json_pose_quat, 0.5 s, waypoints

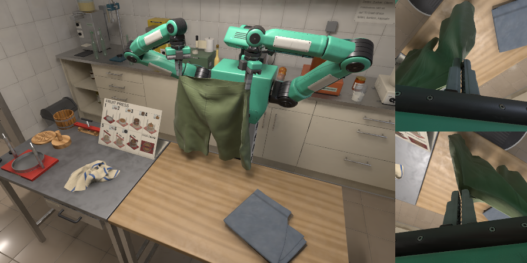R 320 -259 534, 4 3 -100, -62 79 -1, 3. L 334 82 534, 3 -4 -100, 78 62 0, 3. Camera 1311 291 985, -74 -34 -58, -41 91 0
{"right": {"position": [0.320, -0.259, 0.534], "rotation": [0.025, -0.327, 0.945, 0.006], "gripper": 0.003}, "left": {"position": [0.334, 0.082, 0.534], "rotation": [0.025, 0.435, 0.900, -0.012], "gripper": 0.003}}

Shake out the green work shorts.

{"right": {"position": [0.294, -0.258, 0.501], "rotation": [0.026, -0.301, 0.953, 0.005], "gripper": 0.005}, "left": {"position": [0.315, 0.083, 0.501], "rotation": [0.023, 0.434, 0.900, -0.014], "gripper": 0.000}}
